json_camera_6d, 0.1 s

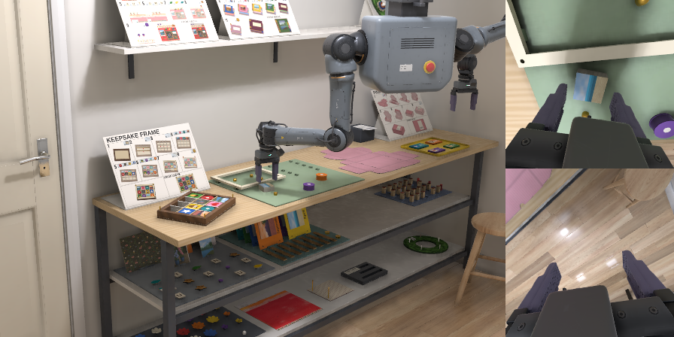R 968 -280 3124, -1 96 28, 96 -7 27, 94. L 59 40 2866, -1 96 28, 90 -11 43, 66. Base. Camera 908, 1 -96 -28
{"right": {"position": [0.968, -0.280, 3.124], "rotation": [-0.277, -0.275, 0.921, 0.961, -0.069, 0.269], "gripper": 0.094}, "left": {"position": [0.059, 0.040, 2.866], "rotation": [-0.441, -0.261, 0.859, 0.898, -0.114, 0.426], "gripper": 0.066}, "base": [0.000, 0.000, 0.000]}

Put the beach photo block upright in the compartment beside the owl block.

{"right": {"position": [0.968, -0.280, 3.124], "rotation": [-0.277, -0.275, 0.921, 0.961, -0.069, 0.269], "gripper": 0.094}, "left": {"position": [0.059, 0.054, 2.870], "rotation": [-0.441, -0.261, 0.859, 0.897, -0.113, 0.426], "gripper": 0.066}, "base": [0.000, 0.000, 0.000]}
